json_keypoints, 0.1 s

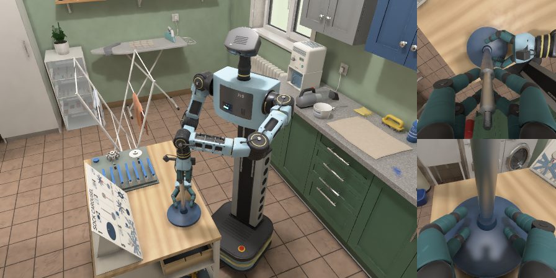R 516 -11 45, 64 58 -50, 67 -74 0, 55, tips 19 -36 131, 19 36 131, -19 36 131, -19 -35 131. L 521 18 233, 0 1 -100, -85 -52 0, 15, tips 19 17 130, 19 -15 131, -19 -5 130, -19 5 130. Base. Camera 1239 735 1155, -64 -52 -57, -63 78 -1
{"right": {"points": [438.3, -80.9, 104.1, 490.4, 17.0, 44.7, 540.9, -39.1, 44.6], "thumb": [18.7, -36.0, 131.1], "index": [18.6, 35.7, 131.3], "middle": [-18.6, 36.3, 131.1], "ring": [-18.6, -35.4, 131.1]}, "left": {"points": [520.9, 17.4, 352.7, 506.0, 8.9, 232.6, 536.0, 27.4, 232.8], "thumb": [19.0, 16.6, 130.2], "index": [18.6, -14.8, 130.7], "middle": [-18.6, -4.6, 130.3], "ring": [-18.6, 5.0, 130.1]}, "base": [0.0, 0.0, 0.000]}

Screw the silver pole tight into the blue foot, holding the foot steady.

{"right": {"points": [438.8, -81.5, 99.9, 490.3, 16.6, 40.2, 541.1, -39.9, 39.6], "thumb": [18.7, -35.8, 131.1], "index": [18.6, 37.0, 131.1], "middle": [-18.6, 38.6, 131.6], "ring": [-18.6, -32.6, 131.8]}, "left": {"points": [532.9, 20.5, 352.5, 523.0, 21.6, 232.5, 543.2, 19.7, 232.5], "thumb": [18.5, -5.0, 119.9], "index": [18.6, 17.6, 112.0], "middle": [-18.6, 25.2, 108.2], "ring": [-18.6, -23.9, 109.0]}}
